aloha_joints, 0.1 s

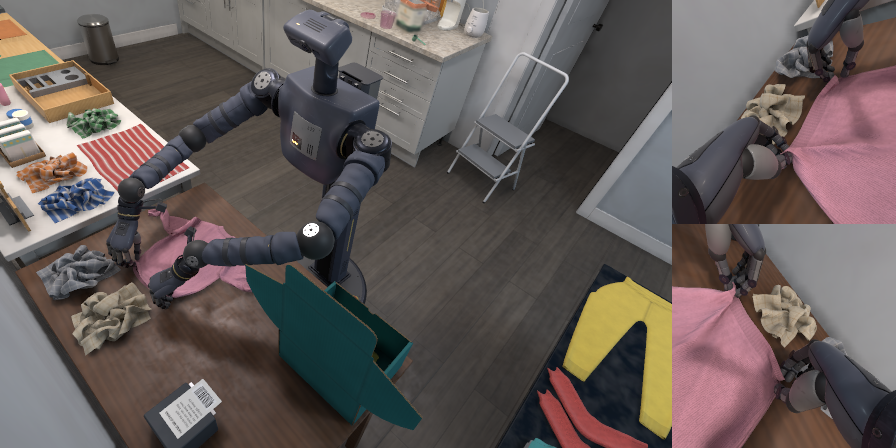R joints 49 29 -49 71 57 -56 -5, 661 -172 23, -3 4 -100, 86 52 0, 9, tips 15 38 123, 21 62 124, 4 64 124, -13 60 122, -27 62 110. L joints 77 20 -99 69 67 -39 31, 657 24 37, -3 -5 -100, -86 51 0, 0, tips 17 -49 122, 19 -64 125, 5 -45 124, -13 -51 122, -28 -53 110. Torso joints 697. Base. Camera 877 757 1057, -56 -43 -71, -69 72 11
[1.339, 0.342, -1.721, 1.198, 1.169, -0.673, 0.539, 0.00, 0.017, -0.049, 0.122, 0.019, -0.064, 0.125, 0.005, -0.045, 0.124, -0.013, -0.051, 0.122, -0.028, -0.053, 0.110, 0.852, 0.514, -0.847, 1.233, 0.994, -0.982, -0.086, 0.10, 0.015, 0.038, 0.123, 0.021, 0.062, 0.124, 0.004, 0.064, 0.124, -0.013, 0.060, 0.122, -0.027, 0.062, 0.110, 0.697, 0.000, 0.000, 0.000]

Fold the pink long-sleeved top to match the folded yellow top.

[1.340, 0.343, -1.721, 1.199, 1.168, -0.673, 0.539, 0.00, 0.021, -0.083, 0.100, 0.020, -0.042, 0.116, 0.005, -0.037, 0.119, -0.013, -0.051, 0.122, -0.028, -0.053, 0.110, 0.874, 0.536, -0.849, 1.274, 1.021, -1.018, -0.087, 0.26, 0.015, 0.026, 0.125, 0.021, 0.070, 0.125, 0.004, 0.071, 0.125, -0.013, 0.069, 0.122, -0.028, 0.070, 0.110, 0.697, 0.000, 0.000, 0.000]
